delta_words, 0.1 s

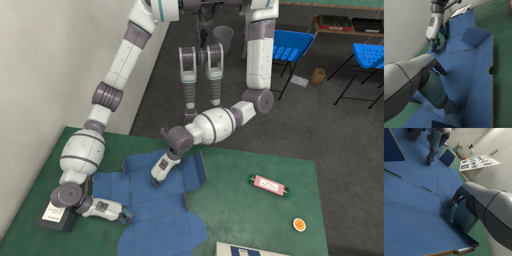R -332 927 89, 5 96 -26, 98 -10 -17, 28, tips 23 25 133, 25 91 135, 9 54 93. L -146 909 271, 1 100 -1, 63 0 78, 69, tips 20 3 153, 20 -118 155, 9 -55 81. Base. Camera 930, -2 86 50, 100 2 0

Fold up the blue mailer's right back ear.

R right 6 down 5 tipaway 0 open 1t502500500i500500501m500500500 L right 2 down 17 tipaway 0 close 15t501493501i502505501m500499499 B500500500
